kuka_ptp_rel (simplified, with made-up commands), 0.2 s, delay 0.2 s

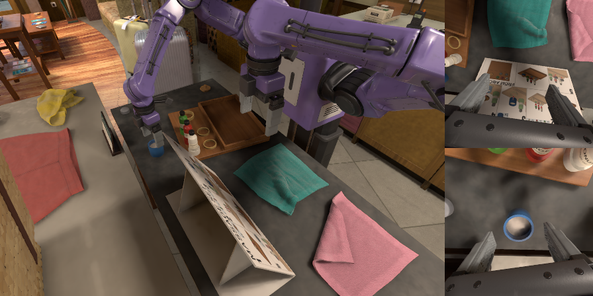R joints 129 13 24 90 -21 -57 33, 547 -174 79, 0 0 -100, -25 97 0, 81. L joints 153 55 60 124 93 114 -157, 350 190 323, 0 0 -100, 0 100 0, 94. Torso joints 739. Base. Camera 652 572 673, -34 -65 -68, -87 49 -2

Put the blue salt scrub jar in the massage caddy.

R: PTP_REL {A1 -2.30, A2 -0.81, A3 -0.58, A4 -0.69, A5 -1.00, A6 2.32, A7 -0.46}
R: GRIP(69.2)
L: PTP_REL {A1 0.05, A2 0.09, A3 -0.02, A4 0.06, A5 -0.02, A6 0.03, A7 -0.02}
